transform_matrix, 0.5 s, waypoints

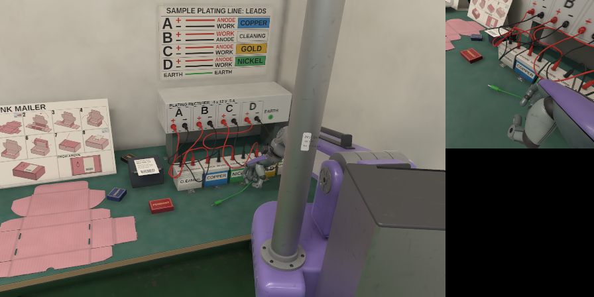R 519 188 72, -38 16 -91, 77 60 -22, 6, tips 18 30 104, 18 65 105, 7 36 87, -8 31 78, -18 32 71. Base. Camera -612 311 819, 88 -1 -47, 2 -100 5
matrix: -0.514 0.767 -0.384 0.519 0.781 0.604 0.159 0.188 0.354 -0.218 -0.909 0.072; gripper: 0.006; thumb: 0.018 0.030 0.104; index: 0.018 0.065 0.105; middle: 0.007 0.036 0.087; ring: -0.008 0.031 0.078; little: -0.018 0.032 0.071
base: 0.000 0.000 0.000

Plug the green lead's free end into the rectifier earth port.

matrix: -0.633 0.749 -0.194 0.516 0.737 0.660 0.147 0.281 0.238 -0.050 -0.970 0.035; gripper: 0.005; index: 0.017 0.065 0.105; middle: 0.007 0.037 0.087; little: -0.018 0.032 0.070
